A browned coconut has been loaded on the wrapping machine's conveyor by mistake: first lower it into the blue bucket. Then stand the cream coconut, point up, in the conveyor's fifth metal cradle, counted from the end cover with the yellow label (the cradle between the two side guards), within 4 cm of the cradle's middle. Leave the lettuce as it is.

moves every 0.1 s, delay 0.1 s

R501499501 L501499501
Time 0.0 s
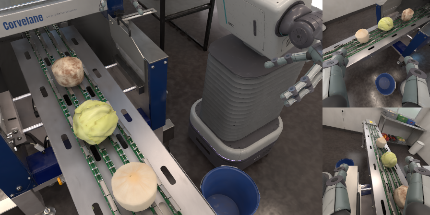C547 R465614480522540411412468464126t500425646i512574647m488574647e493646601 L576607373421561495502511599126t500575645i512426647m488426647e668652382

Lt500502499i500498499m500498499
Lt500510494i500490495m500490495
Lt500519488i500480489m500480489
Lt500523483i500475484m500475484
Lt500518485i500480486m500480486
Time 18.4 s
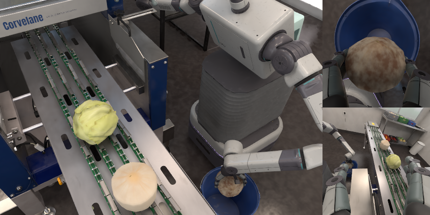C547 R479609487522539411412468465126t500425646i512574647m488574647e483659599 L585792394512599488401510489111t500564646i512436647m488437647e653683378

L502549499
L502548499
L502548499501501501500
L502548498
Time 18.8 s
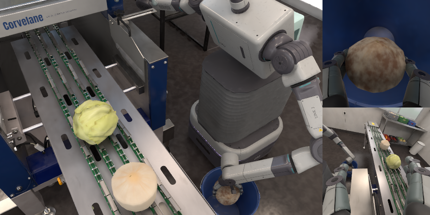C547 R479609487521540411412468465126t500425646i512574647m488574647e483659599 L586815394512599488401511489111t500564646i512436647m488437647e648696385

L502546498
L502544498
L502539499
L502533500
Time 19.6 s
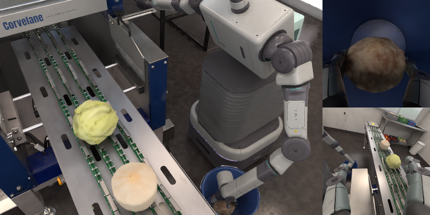C547 R479609487522540411412468465126t500425646i512574647m488574647e483659599 L588848392511599489401510490111t500564646i512436647m488437647e633711399

hold
hold
hold
L500497500
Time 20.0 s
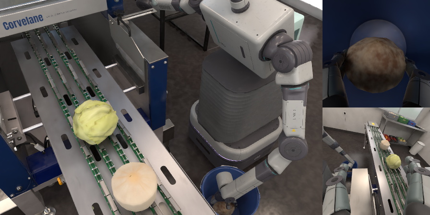C547 R478609487522539411412468465126t500425646i512574647m488574647e483659599 L587848392511599488401510490111t500563646i512435647m488436647e633711399

hold
hold
hold
L500496500
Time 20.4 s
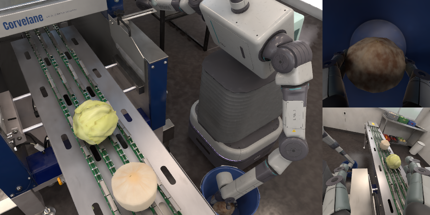C547 R478609487522539411412468465126t500425646i512574647m488574647e483659599 L587848392511599489401510490111t500563646i512435647m488436647e633711399

hold
L500497500500500500500
hold
L500496500
hold
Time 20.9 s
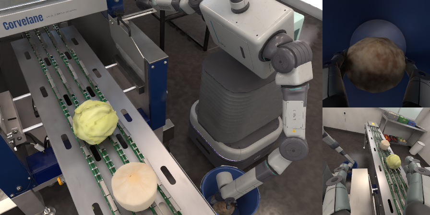C547 R479609487522539411412468465126t500425646i512574647m488574647e483659599 L587848392511599489401510490111t500563646i512435647m488436647e633710398

hold
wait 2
L500499500t500481502i500517502m500518502
Lt500498500i500502500m500502500
L500498501t500501500i500499500m500499500
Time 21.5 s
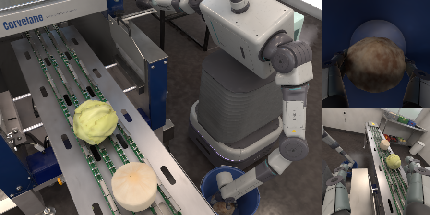C547 R479609487522539411412468465126t500425646i512574647m488574647e483659599 L587848392511599488401510490111t500564646i512435646m488436647e633711399

Lt500501500i500499500m500499500
Lt500502501i500498501m500498501
Li500498501m500498501
Lt500506501i500493500m500493500
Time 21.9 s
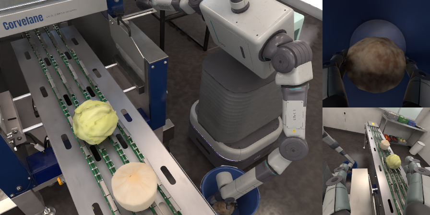C547 R478609487522539411412468465126t500425646i512574647m488574647e483659599 L587847392511599489401510490117t500567646i512432646m488433647e633710399

Lt500511498i500490497m500489497
Lt500511497i500492498
Lt500511495m500495498
Lt500505498
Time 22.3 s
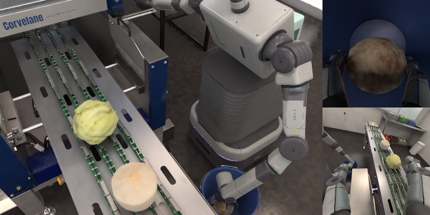C547 R478609487522539411412468465126t500425646i512574647m488574647e483659599 L587848392511599489401510490126t500578644i512423645m488423645e633710399

Lt500502499m500499500
Lt500498501
hold
L500494501t500498501
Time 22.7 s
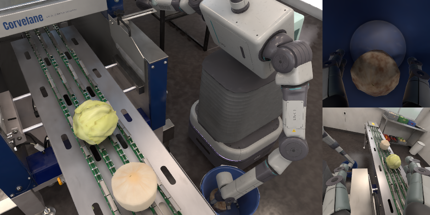C547 R478609487522539411412468465126t500425646i512574647m488574647e483659599 L587848392511599489401510490126t500581642i512422645m488422644e633710398

L500483502
L499470503
L498456503
L498446503500499500500
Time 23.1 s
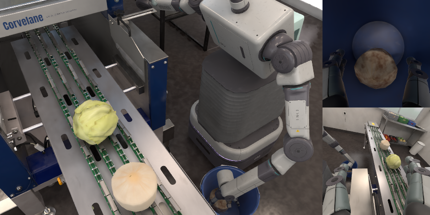C547 R478609487522539411412468465126t500425646i512574647m488574647e483659599 L587839393511599489401510490126t500579643i512422645m488422644e640705393

L498443503
L497441503500500500500
L497441503
L496441502
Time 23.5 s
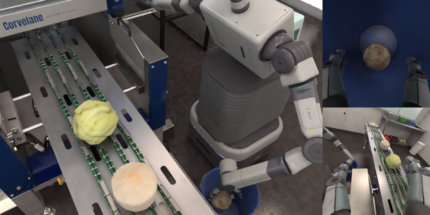C547 R479609487522539411412468465126t500425646i512574647m488574647e483659599 L586816394511599488401509490126t500579643i512422645m488422644e649693384

L495439501500501500500
L494441500499503500500
L493440499499504500500
L491440498499505500500
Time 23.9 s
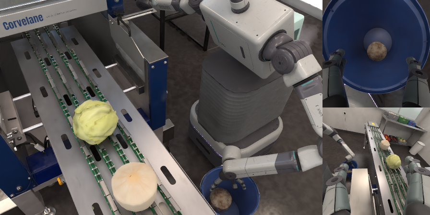C547 R479609487522539411412468465126t500425646i512574647m488574647e483659599 L584791395510599487401509492126t500579643i512422645m488422644e654680376

L490441497499506500500
L488443495499507499500
L487443493499509499500
L485442492499510500500
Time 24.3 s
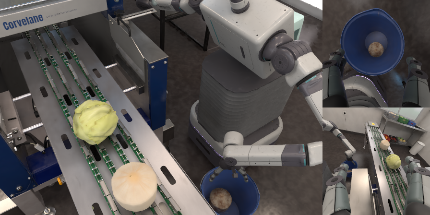C547 R479609487522539411412468465126t500425646i512574647m488574647e483659599 L579767393509598484400509501126t500579643i512422645m488422644e654669370

L485443492499510500500
L484443491498511500500
L484444490497511500500
L483444490497511501500
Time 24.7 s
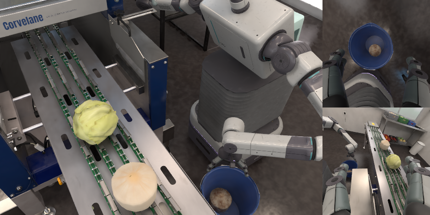C547 R479609487522539411412468465126t500425646i512574647m488574647e483659599 L573744389506598481402509517126t500579643i512422645m488422644e654660367

L482444489497510502500
L481446489496510502500
L479446487494510503500
L479448487494510504500
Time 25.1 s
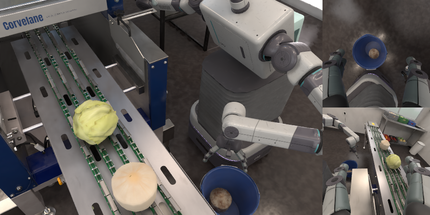C547 R479609487522539411412468465126t500425646i512574647m488574647e483659599 L565721384500597475405508531126t500579643i512422645m488422644e652655365

L479448486494509504500
L478449486493509504500
L476450485492509505500
L475451485492509506500
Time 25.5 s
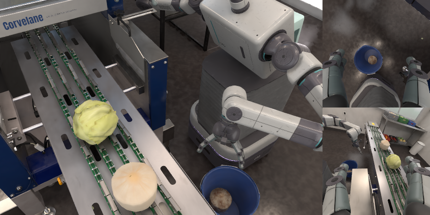C547 R479609487522539411412468465126t500425646i512574647m488574647e483659599 L555700378490594467410506543126t500579643i512422645m488422644e647656363

L474450483491509507500
L473451482491509507500
L472454482491509507500
L470454481492510507500
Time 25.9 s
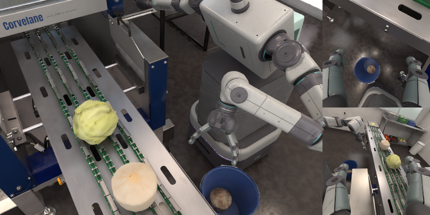C547 R479609487522539411412468465126t500425646i512574647m488574647e483659599 L543680371477588458416504554126t500579643i512422645m488422644e638658361

L469457481492510507500
L467458480492510508500
L465460479492510509500
L464462478492510509500
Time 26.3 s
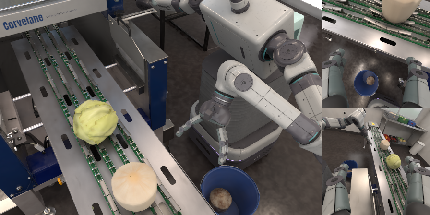C547 R478609487522539411412468465126t500425646i512574647m488574647e483659599 L529662362462580453424502565126t500579643i512422645m488422644e629658359

L462464477493510509500
L462467477493510509500
L464471479494509509500
L469476482495508508500
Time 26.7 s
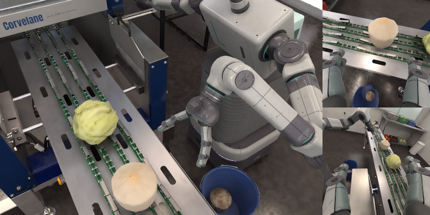C547 R478609487522539411412468465126t500425646i512574647m488574647e483659599 L513648353446570452434501575126t500579643i512422645m488422644e620657358

L474480484496507507500
L481485488496505505500
hold
hold
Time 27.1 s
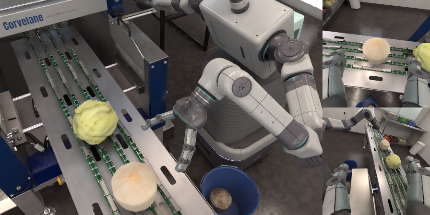C547 R478609487522539411412468465126t500425646i512574647m488574647e483659599 L502641347437563454441500581126t500579643i512422645m488422644e615657359

hold
hold
hold
hold
hold
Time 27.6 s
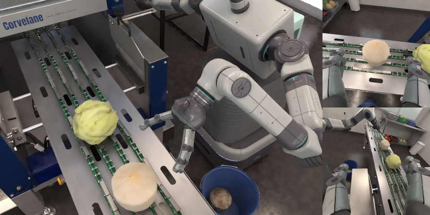C547 R478609487522539411412468465126t500425646i512574647m488574647e483659599 L502641347437562454441500581126t500579643i512422645m488422644e616657358

hold
L496509497t500504497i500496497m500496497
L490521493t500509494i500491494m500491494
L484532489
L481534486
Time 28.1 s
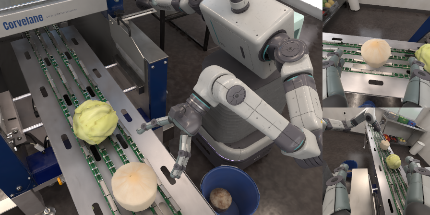C547 R478609487522539411412468465126t500425646i512574647m488574647e483659599 L498649344437562454441500581126t500586639i512416640m488416640e616660359

L480536486
L481533486
L482528487
L484523488
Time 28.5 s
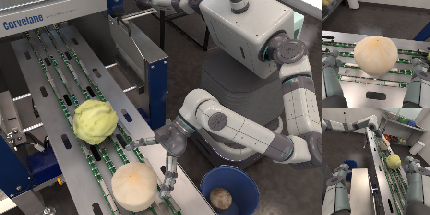C547 R478609487522539411412468465126t500425646i512574647m488574647e483659599 L490663338437562454441500581126t500588637i512413639m488413639e613665361

L487518489
L490513493
L495506496
hold
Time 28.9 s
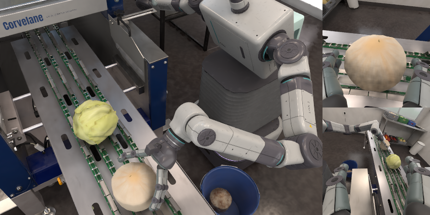C547 R478609487522539411412468465126t500425646i512574647m488574647e483659599 L485670334437562454441500581126t500588637i512413639m488413639e610667362

hold
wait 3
Lt500495504i500506504m500505504
hold
Lt500494504i500506504m500506504
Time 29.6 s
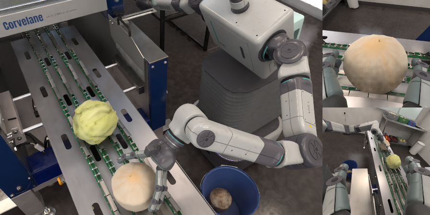C547 R478609487522539411412468465126t500425646i512574647m488574647e483659599 L485670334437562454441500581126t500587639i512415640m488415640e611667362

Lt500493504i500506503m500508504
Lt500494503i500506503m500508504
Li500505503
Lt500497502m500504503
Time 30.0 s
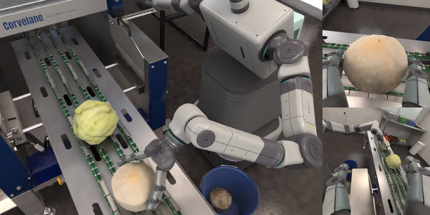C547 R478609487522539411412468465126t500425646i512574647m488574647e483659599 L485669334437562454441500581126t500579643i512422644m488423645e611667362

Lt500497501i500504502m500504501
Lt500497502i500505502m500505501
Lt500496501i500505501m500506500
Lt500496501i500505500m500505500
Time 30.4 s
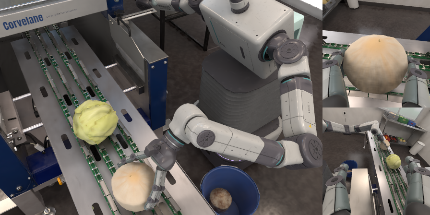C547 R478609487522539411412468465126t500425646i512574647m488574647e483659599 L485669334437562454441500581126t500576645i512427647m488429647e611667362

Lt500499500i500501500m500505500
Lm500501500
Lt500487504i500510503m500509502
Lt500472506i500522505m500520504
Lt500461505i500530505m500530504
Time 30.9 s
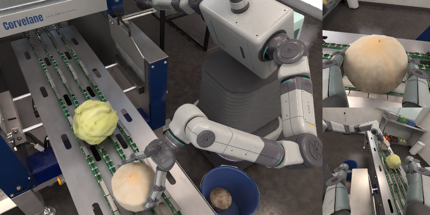C547 R479609487522539411412468465126t500425646i512574647m488574647e483659599 L485670334437562454441500581122t500570647i512430647m488432647e611667362

Li500530505m500530504
Lt500465503i500532504m500532503
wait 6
L501497500
hold
hold
L501482500
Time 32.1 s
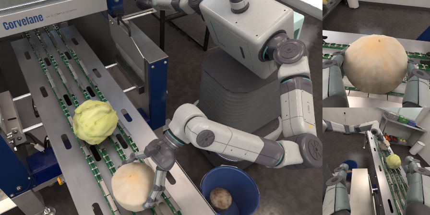C547 R478609487522539411412468465126t500425646i512574647m488574647e483659599 L485670334437562453441500580119t500569646i512431647m488433647e610667362

L501466501
L500448503
L500440507500501501500
L497438513500502501500
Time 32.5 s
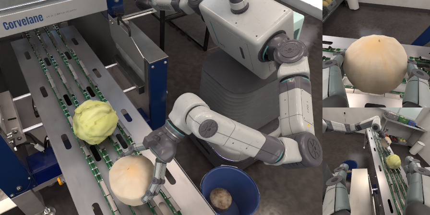C547 R479608487522539411412468465126t500425646i512574647m488574647e483659599 L485654335437562454441500581119t500569646i512431647m488433647e605662361

L493441519500504500500
L488451529500505500500e466485505
L484459537500506500500
L480469545500508500500
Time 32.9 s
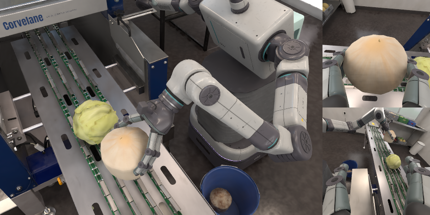C547 R478609487522540411412468465126t500425646i512574647m488574647e483659599 L480634346434562459447499585119t500569646i512431647m488433647e593654362

L478476549500509500500
L478484551500509501500
L478486552500509501500
L477488552500509500500
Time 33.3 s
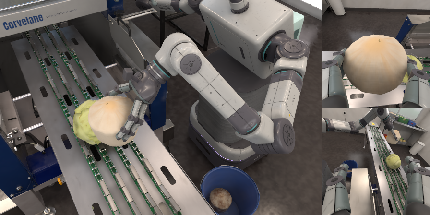C547 R478609487522539411412468465126t500425646i512574647m488574647e483659599 L470628366429562467458499591119t500569646i512431647m488433647e582650366

L477489550500509500500e469497517
L476491550500509501500
L475492551500510501500
L475492549500509500500
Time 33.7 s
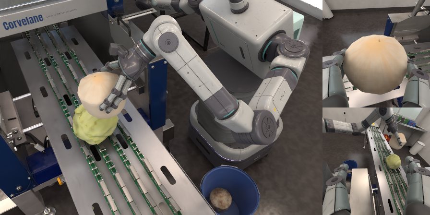C547 R478609487522539411412468465126t500425646i512574647m488574647e483659599 L459625387425562477470500595119t500569646i512431647m488433647e569648373

L474493549500509500500
L474496547500509501500e472498524
L472497548500510501500
L472499547500510500500
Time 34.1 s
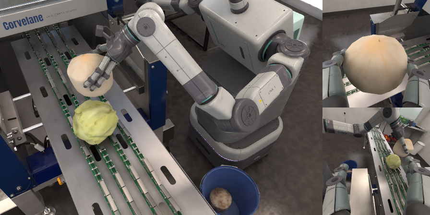C547 R478609487522539411412468465126t500425646i512574647m488574647e483659599 L446625408423562487483500599119t500569646i512431647m488433647e558646382

L471499547500509500500
L470500547500509501500
L470502546500509501500e477498533
L469504545500510501500
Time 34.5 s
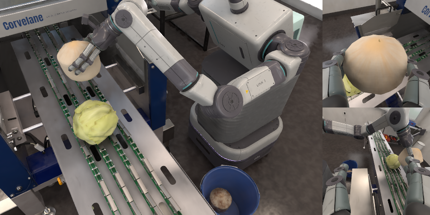C547 R478609487522539411412468465126t500425646i512574647m488574647e483659599 L433627427422563497496500600119t500569646i512431647m488433647e548643394

L469505545501510501500
L469506542500509501500
L469508543500509501500
L471515541500508501500i500530504m500533503
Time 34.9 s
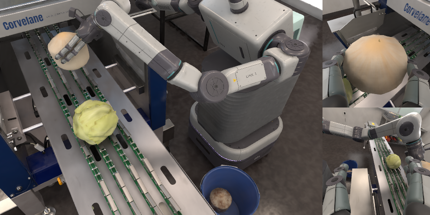C547 R478609487522539411412468465126t500425646i512574647m488574647e483659599 L418631446422563508510500600119t500569646i512431647m488433647e540639409

L475524537501507501500
L480535529500506501500
L485543522500505501500
L491546513500503501500
